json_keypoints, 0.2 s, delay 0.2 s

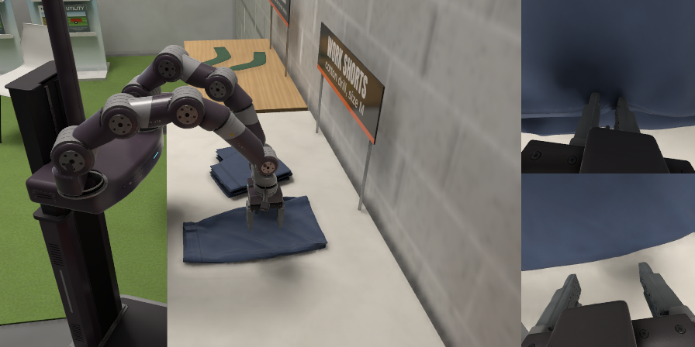R 526 7 932, 1 0 -100, 92 40 1, 80. L 460 220 818, -1 0 -100, -92 -40 1, 23. Base. Camera 780 -1119 1857, -20 82 -54, 97 25 2
{"right": {"points": [524.5, 6.3, 1051.8, 480.0, -13.3, 931.2, 571.8, 26.4, 932.3]}, "left": {"points": [460.8, 219.8, 938.2, 440.1, 211.4, 818.3, 479.7, 228.8, 818.1]}, "base": [0.0, 0.0, 0.000]}

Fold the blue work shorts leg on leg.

{"right": {"points": [524.5, 6.4, 1051.8, 480.0, -13.2, 931.3, 571.7, 26.5, 932.4]}, "left": {"points": [458.8, 225.5, 938.3, 438.2, 217.1, 818.4, 477.8, 234.6, 818.2]}, "base": [0.0, 0.1, 0.000]}
